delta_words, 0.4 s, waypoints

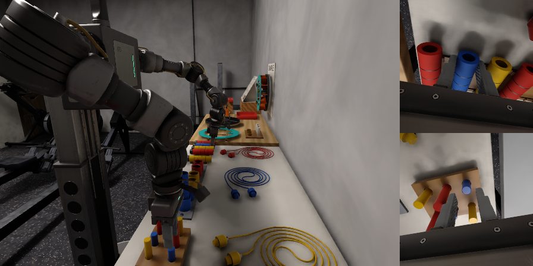R -79 386 466, 0 100 0, -14 0 -99, 33. L 64 447 1339, -17 99 2, -15 0 -99, 33. Base. Camera 474, -1 26 96, 100 2 0

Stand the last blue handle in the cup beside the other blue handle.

R tipaway 0 L up 17 near 2 tipaway 0 close 6 B500500500
